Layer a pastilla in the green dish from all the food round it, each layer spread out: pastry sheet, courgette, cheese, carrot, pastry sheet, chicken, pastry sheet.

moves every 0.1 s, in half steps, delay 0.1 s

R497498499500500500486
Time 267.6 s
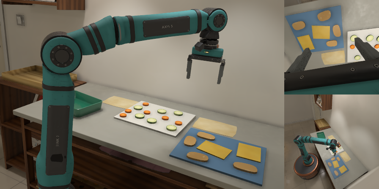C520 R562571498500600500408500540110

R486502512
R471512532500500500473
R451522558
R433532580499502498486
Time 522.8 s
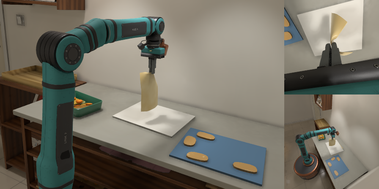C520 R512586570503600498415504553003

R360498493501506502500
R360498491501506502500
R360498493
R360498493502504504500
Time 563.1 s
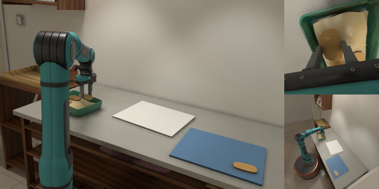C520 R426635597500600499440500420046

R501536497
R501522497502500499510
hold
hold
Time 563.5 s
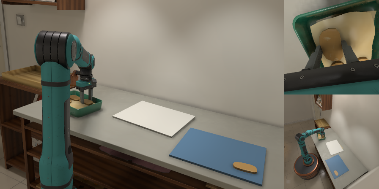C520 R426642597500600500440500420056

hold
hold
hold
R513476489
R528456480
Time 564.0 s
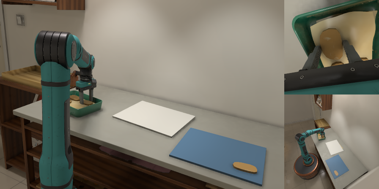C520 R426642597500600500440500420056

R557450458
R583460439500498500503
R603476424500496500500
R612488420500494500500
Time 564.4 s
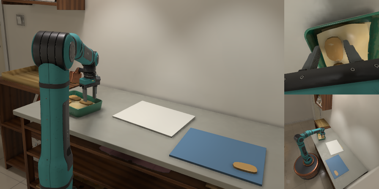C520 R434636592500600500440500420059

R613496417
R613498417500496500500
R615498416499496498500
R615498416499494498503
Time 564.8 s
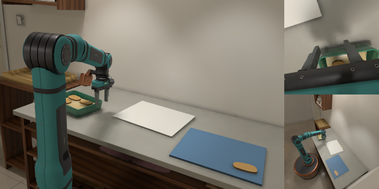C520 R453634578499600500442500418059

R615500416499494498500
R613500417
R613500417499496498500
R613500417499496498500
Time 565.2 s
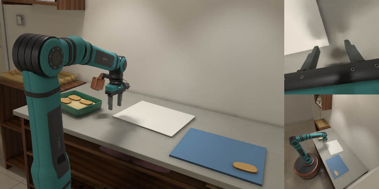C520 R472634564499600501445500417062

R616498418499494498500
R616498418
R615498416499496498500
R613500417499496498500
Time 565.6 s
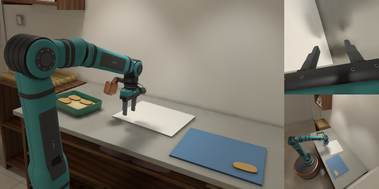C520 R491634550499600501447500415062

R613500417498494496500
R613500417
R615498416496494497500
R615498416
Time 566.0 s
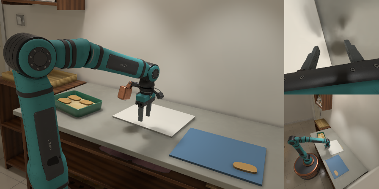C520 R510635537499600501450501414062

R616498418499496498500
R614500419499496498500
R613498417499494498500
R613498417
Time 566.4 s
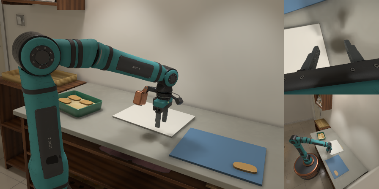C520 R532634521499600501452501412062

R615498416497496499500
R613500417497496499500
R616500418499494498500
R614498419
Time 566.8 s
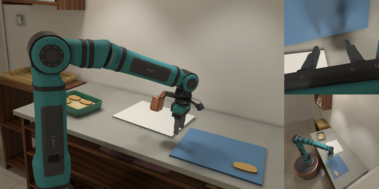C520 R551635507499600501455500411062

R613498417499496498500
R613498417497496499500
R613498417497496499500
R614498419497494499500
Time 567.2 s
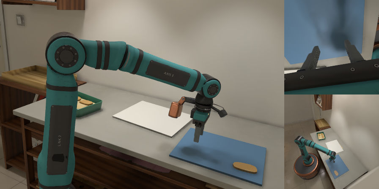C520 R570634493499600501458500409062

R614498419
R614498419499494498500
R613498417
R612498420499496498500
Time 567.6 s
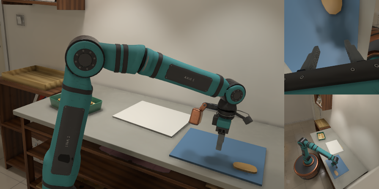C520 R587634481499600501460500408062

R599498429499496498500
R581498442499496498500
R550498462499496498500
hold
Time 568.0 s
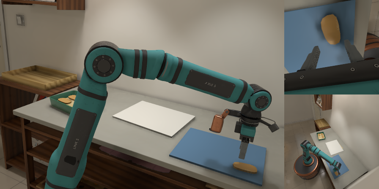C520 R606634468499600501463500407062

hold
hold
hold
hold
hold
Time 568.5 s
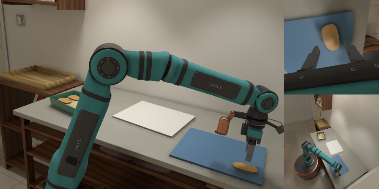C520 R608634466499600500463500407062

hold
R496496500
hold
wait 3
R498530501499500498503
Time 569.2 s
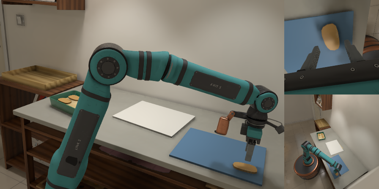C520 R607634467499600500463500407062

R501560502
R501574502
R500564500
R497542499
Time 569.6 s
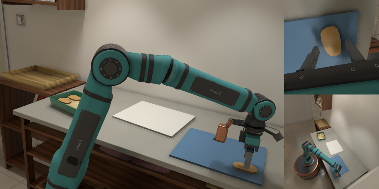C520 R608644467500600500463500407065

R496524500
R497510499
hold
hold
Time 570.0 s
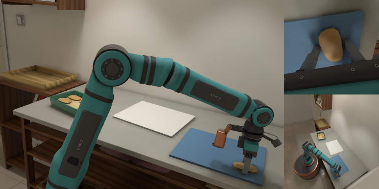C520 R608649467500600500463500407065

R497496499500498500480
hold
hold
hold
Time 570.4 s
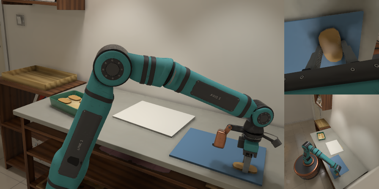C520 R608649467500600500464500407047

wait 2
R496470502
R491440504
R473410513502502499500
R451400527500504500500
